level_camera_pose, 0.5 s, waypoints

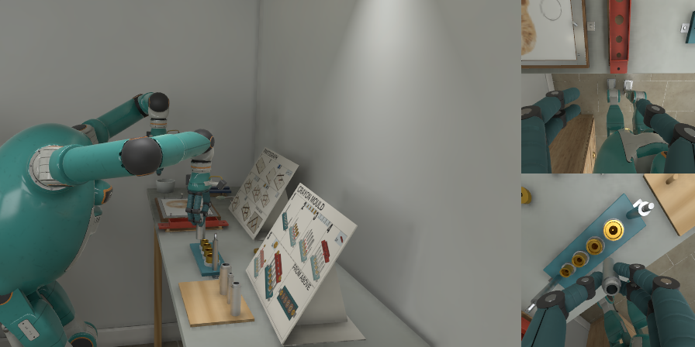R -163 436 1479, 0 100 0, -38 0 -93, 9, tips 0 -13 145, 12 14 146, -12 11 146. L -351 353 1824, 0 100 -1, 21 -1 -98, 70, tips 0 44 146, 12 -43 147, -12 -43 147. Camera 1392, 1 19 98, 100 -4 0
R459609620500600500462500407009t500500500i500500500m500500500 L412588706500600499521499402070t500500500i500500500m500500500

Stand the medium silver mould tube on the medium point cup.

R464616635500600500468500405000t500517492i500486495m500488495
